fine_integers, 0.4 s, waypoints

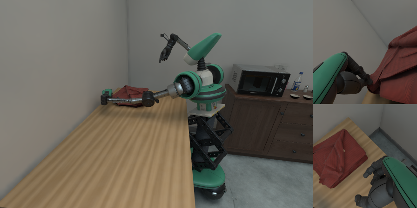R 462 36 1166, -22 64 -73, 76 -36 -54, 27, tips 15 18 124, 15 76 125, 6 43 74, -10 40 66, -21 39 59. L 684 433 861, 53 -48 -70, -51 47 -72, 0, tips 11 -51 122, 22 -42 123, 6 -46 63, -10 -43 56, -22 -42 51. Base. Camera -498 1199 1434, 59 -69 -42, -75 -66 4
46179,3579,116628,-21173,-11322,-1517,2716,1477,1772,12413,1517,7648,12541,640,4329,7396,-1015,4015,6563,-2126,3865,5943,68426,43265,86054,-10596,24133,-10192,0,1112,-5100,12158,2173,-4213,12270,600,-4579,6276,-1003,-4266,5570,-2163,-4166,5077,0,0,0

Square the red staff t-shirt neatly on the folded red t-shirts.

46169,3572,116629,-21172,-11321,-1519,2712,1486,1756,12414,1520,7654,12539,632,4329,7385,-970,4008,6525,-2094,3866,5939,68250,43183,86947,-10594,24129,-10215,0,1667,-5815,11887,1922,-3515,11920,603,-4557,6225,-1056,-4228,5590,-2118,-4111,5113,9,2,-4
